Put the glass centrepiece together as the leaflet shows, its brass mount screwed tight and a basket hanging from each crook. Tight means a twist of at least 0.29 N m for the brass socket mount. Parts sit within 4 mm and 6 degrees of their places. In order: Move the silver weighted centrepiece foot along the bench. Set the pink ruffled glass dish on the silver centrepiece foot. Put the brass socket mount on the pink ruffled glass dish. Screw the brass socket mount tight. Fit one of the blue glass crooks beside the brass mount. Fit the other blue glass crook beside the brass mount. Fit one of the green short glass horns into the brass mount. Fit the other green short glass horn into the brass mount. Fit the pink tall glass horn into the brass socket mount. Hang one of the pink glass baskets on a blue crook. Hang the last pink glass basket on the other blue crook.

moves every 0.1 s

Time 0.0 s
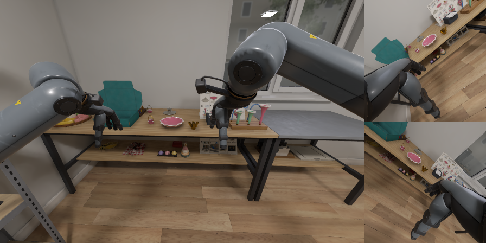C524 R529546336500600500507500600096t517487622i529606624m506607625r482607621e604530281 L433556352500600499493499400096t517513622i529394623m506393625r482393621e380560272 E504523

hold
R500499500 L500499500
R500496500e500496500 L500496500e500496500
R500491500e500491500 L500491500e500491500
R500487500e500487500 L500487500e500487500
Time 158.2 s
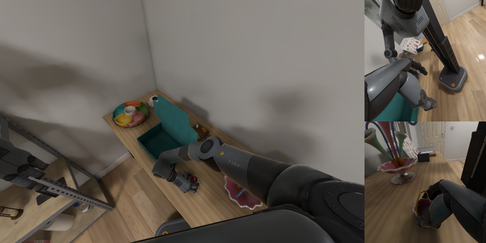C548 R516693309557574535552500415048t517512624i526577625m506577625r487541567e528596301 L393596281500600499404500529047t517497624i527411625m506456575r487460566e383517212 E490548

Rt500506499i500498499m500497499r500500499
Rt501512499i500495499m500494498r500500497
Rt501517498i499493499m500492498
R500498499r500500497
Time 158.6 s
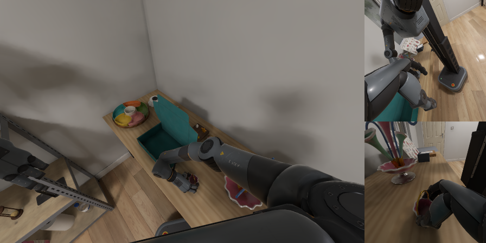C548 R516693309557574535552500415045t517514623i526576624m506576624r487541564e528596301 L393596281500600499404500529047t517497624i527411625m506456575r487460566e383517212 E490548

R500490499t501516498i499491499m500491498r500500497
R501481500r500500497
R501478500499501500500r500500497
R500479500r500500497
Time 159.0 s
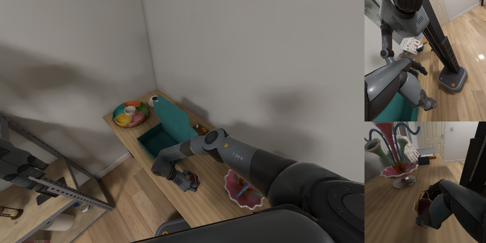C548 R516686309557575534552500414045t516514623i526576625m506575624r487541561e531591306 L393596281500600499404500529047t517497624i527411625m506456575r487460566e383517212 E490548

R500487500
Rr500501497
hold
hold
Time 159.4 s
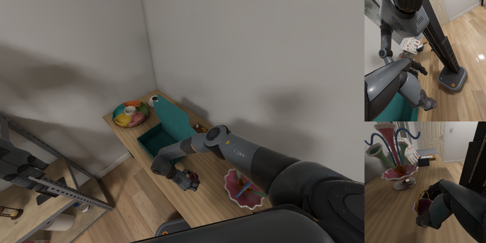C548 R516683309557575534551499414045t516514623i526576625m506575624r487542558e532589308 L393596281500600499404500529047t517497624i527411625m506456575r487460566e383517212 E490548

R501490497r500501499
R502479492
R504471480500502500500
R506466468500503500500
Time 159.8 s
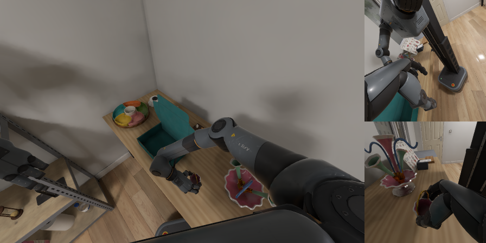C548 R517674302557575533550500414045t516514623i526576625m506575624r486542557e536584312 L393596281500600499404500529047t517497624i527411625m506456575r487460566e383517212 E490548

R510466459500504500500
R513469452500504500500
R515473451499504500500
R519476451499505500500
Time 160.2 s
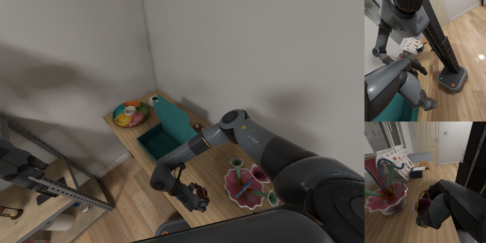C548 R523660282558576530546500411045t516514623i526576625m506575624r486542557e545579317 L393596281500600499404500529047t517497624i527411625m506456575r487460566e383517212 E490548

R523480456499505500500
R526484464499504500500
R527489477499503500500
R527494491
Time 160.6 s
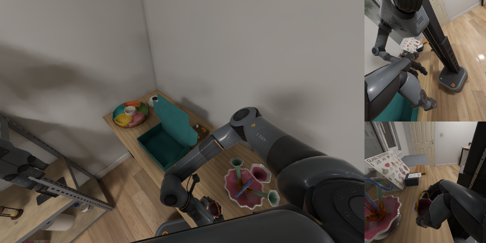C548 R534654269559576527542500409045t516514623i526576625m506575624r486542557e554578318 L393596281500600499404500529047t517497624i527411625m506456575r487460566e383517212 E490548

R531498504500502499500
R533499513
R529500514
R521500510
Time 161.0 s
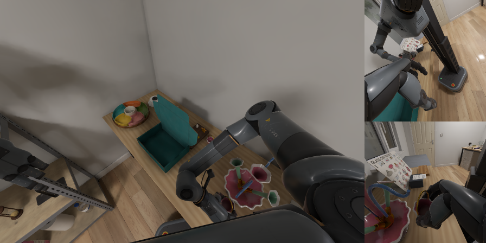C548 R547654273560576526540500408045t516514623i526576625m506575624r486542557e565572318 L393596281500600499404500529047t517497624i527411625m506456575r487460566e383517212 E490548

R512500505
hold
hold
hold
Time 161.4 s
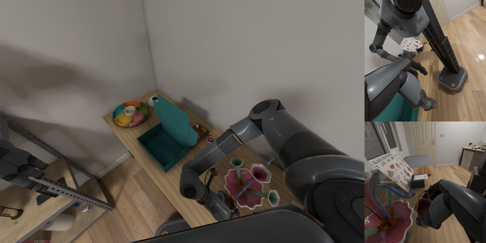C548 R549654274560576527540500408045t516514623i526576625m506575624r486542557e568570319 L393596281500600499404500529047t517497624i527411625m506456575r487460566e383517212 E490548

R501493502499499500500
R503488504499498500500
R506490505500495501500
R509495505500492500500
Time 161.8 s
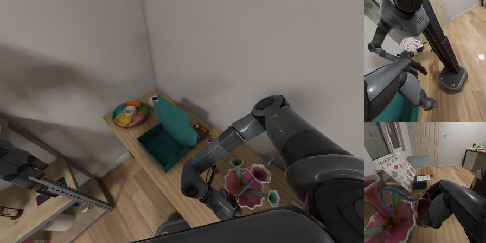C548 R551650276558576529545500411045t516514623i526576625m506575624r486542557e568567319 L393596281500600499404500529047t517497624i527411625m506456575r487460566e383517212 E490548

R509498505500491500500
R509499505500490500500
R509500505500490500500
R507502504500491500500
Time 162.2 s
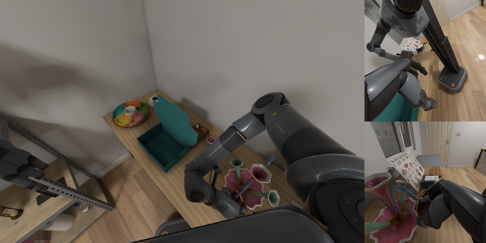C548 R554650279553576537558500419045t516514623i526576625m506575624r486542557e568565320 L393596281500600499404500529047t517497624i527411625m506456575r487460566e383517212 E490548

R505503502500491500500
R504504501500491500500
R503505501500491499500
R502507501500491500500
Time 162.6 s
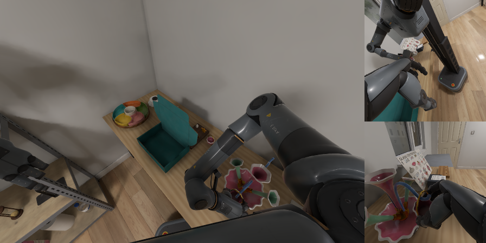C548 R556652280547576544569500427045t516514623i526576625m506575624r486542557e564566320 L393596281500600499404500529047t517497624i527411625m506456575r487460566e383517212 E490548

R501509500500492500500
R502510500500493500500
R501506500
hold
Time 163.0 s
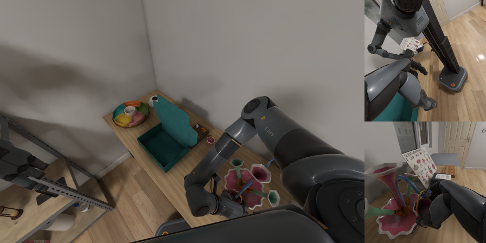C548 R556655280543576548574500433045t516514623i526576625m506575624r486542557e561569320 L393596281500600499404500529047t517497624i527411625m506456575r487460566e383517212 E490548

R500500500
hold
Rt502512499i500494499m500494499
Rt501504500i500498500m500498500
R500499499t500499500i500501500m500501500
Ri500501500
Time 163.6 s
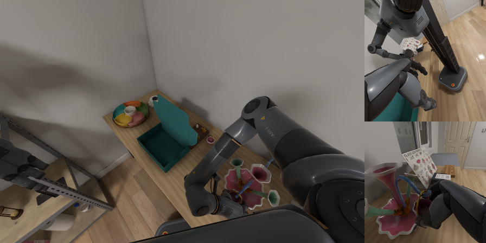C548 R556655280543576548574500433047t517513624i526577625m506576625r486542557e561569320 L393596281500600499404500529047t517497624i527411625m506456575r487460566e383517212 E490548

Rt500499500i500502500m500502500
Rt500498500i500502500m500502500
Rt500495500i501507500m500507500r500499501
Rt500491500i501511500m500511500r500499505
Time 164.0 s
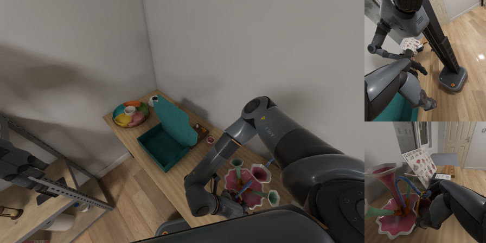C548 R556655280543576548574500433052t517510624i527580625m506579625r487542557e561569320 L393596281500600499404500529047t517497624i527411625m506456575r487460566e383517212 E490548

Rt500494500i501509500r500498506
Rm500506500r500498506
Rr500499505
hold
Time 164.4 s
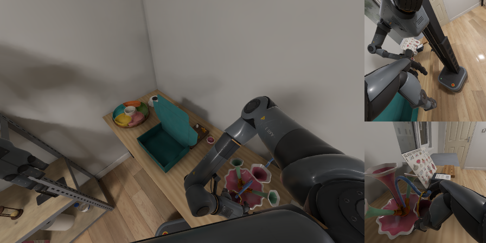C548 R556655280543576548574500433068t517504624i527589625m506589625r487540564e561569320 L393596281500600499404500529047t517497624i527411625m506456575r487460566e383517212 E490548

Re485491504
Rr500500501e466480507
Re456475506
R499499501e455475502
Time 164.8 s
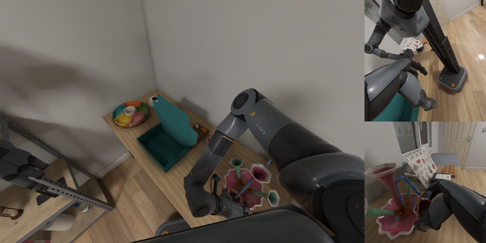C548 R556655279543576548575500433068t516504623i527589625m506589625r487540566e549562322 L393596281500600499404500529047t517497624i527411625m506456575r487460566e383517212 E490548

R500499501500500500500e454475498
Re453477493
R501500501e455478490
Re456480486
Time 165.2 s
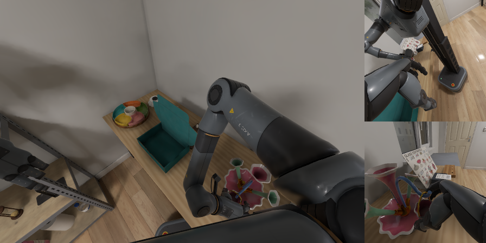C548 R556655280543576548575500434068t516504623i527589625m506589625r487540566e529552320 L393596281500600499404500529047t517497624i527411625m506456575r487460566e383517212 E490548

Re457482483
R498496498e464483482
R492487492501500500500e478483488
R488478486
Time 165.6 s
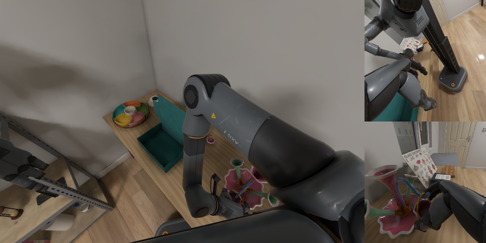C548 R554653278543576549575500434068t516504623i527589625m506589625r487540566e514544313 L393596281500600499404500529047t517497624i527411625m506456575r487460566e383517212 E490548

R486471483
R488465485
R493459491
R498458497
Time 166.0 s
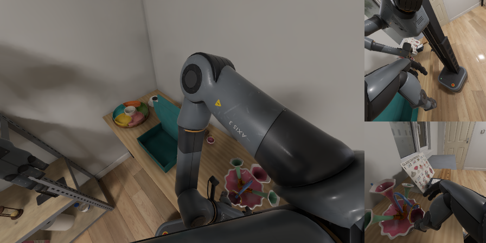C548 R549638272543576549575501434068t516504623i527589625m506589625r487540566e514532311 L393596281500600499404500529047t517497624i527411625m506456575r487460566e383517212 E490548

R500464499
R501475500
R501488501
hold
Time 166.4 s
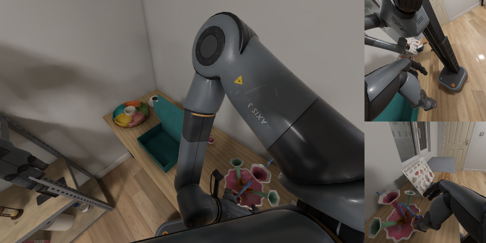C548 R549626272542576549575501434068t516504623i527589625m506589625r487540566e518521310 L393596281500600499404500529047t517497624i527411625m506456575r487460566e383517212 E490548

hold
hold
B500500508
B500500523
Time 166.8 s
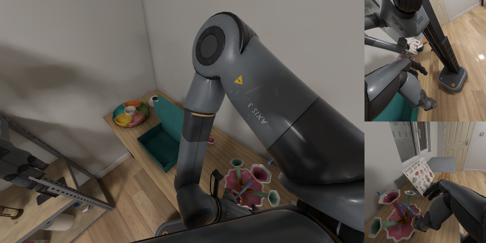C548 R549626272543576549575501434068t516504623i527589625m506589625r487540566e518521310 L393596281500600499404500529047t517497624i527411625m506456575r487460566e383517212 E490548

L500500499 B500500542
B500500556
L497500497 B500500563
R498499499 B500500561
